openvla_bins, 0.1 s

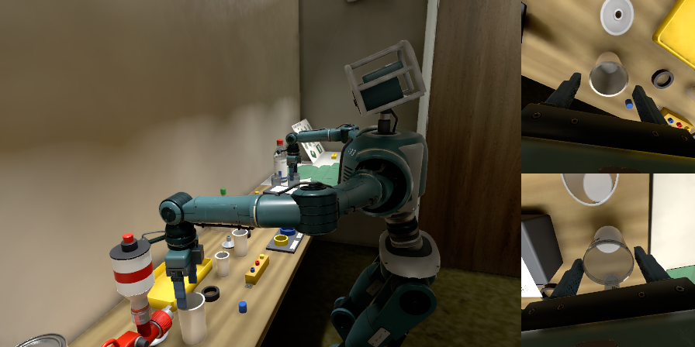R 180 15 1770, 5 96 27, 32 -27 91, 79. L -173 277 772, 4 96 28, 6 -28 96, 82. Base. Camera 606, -5 -96 -28

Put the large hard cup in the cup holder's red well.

128 128 128 128 128 128 151 128 128 128 128 128 128 190 128 128 128
